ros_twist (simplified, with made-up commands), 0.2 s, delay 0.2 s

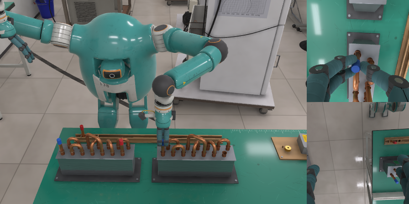R 336 -342 1201, 0 0 -100, 0 100 0, 126, tips 0 -75 146, 12 74 147, -12 74 147. L 550 235 982, 3 0 -100, -100 1 -3, 3, tips 0 11 145, 12 -9 146, -12 -10 146. Base. Camera 1313 234 1748, -79 -3 -61, -3 100 -1

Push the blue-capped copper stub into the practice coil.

right_twist: {linear: {x: 0.000, y: 0.000, z: 0.000}, angular: {x: 0.00, y: 0.00, z: 0.00}}
right_gripper: {position: 0.126}
right_thumb: {thumb_x: 0.000, thumb_y: 0.000, thumb_z: 0.000}
right_index: {index_x: 0.000, index_y: 0.000, index_z: 0.000}
right_middle: {middle_x: 0.000, middle_y: 0.000, middle_z: 0.000}
left_twist: {linear: {x: 0.000, y: 0.000, z: 0.000}, angular: {x: 0.00, y: 0.00, z: 0.00}}
left_gripper: {position: 0.008}
left_thumb: {thumb_x: 0.000, thumb_y: 0.026, thumb_z: 0.006}
left_index: {index_x: 0.000, index_y: -0.027, index_z: 0.005}
left_middle: {middle_x: 0.000, middle_y: -0.027, middle_z: 0.005}
cmd_vel: {linear: {x: 0.000, y: 0.000}, angular: {z: 0.00}}
